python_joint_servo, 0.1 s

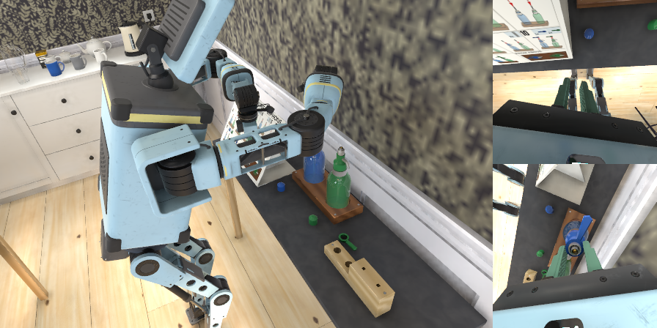R joints 111 9 -85 61 95 -91 -73, 577 -26 265, -7 13 -99, 82 57 1, 31. L joints 111 25 -94 122 88 -88 80, 355 62 219, 0 1 -100, -29 -96 -1, 20. Torso joints 452. Base. Camera -20 -923 941, 26 75 -61, 91 -40 -11
right.servo_j([1.933, 0.161, -1.483, 1.072, 1.659, -1.589, -1.268])
right.gripper.move(0.031)
left.servo_j([1.934, 0.443, -1.636, 2.131, 1.529, -1.528, 1.394])
left.gripper.move(0.020)
torso.move(0.452)
base.move(0.000, 0.000, 0.000)

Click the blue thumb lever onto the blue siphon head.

right.servo_j([1.920, 0.156, -1.490, 1.065, 1.651, -1.581, -1.272])
right.gripper.move(0.000)
left.servo_j([1.936, 0.443, -1.635, 2.128, 1.531, -1.529, 1.390])
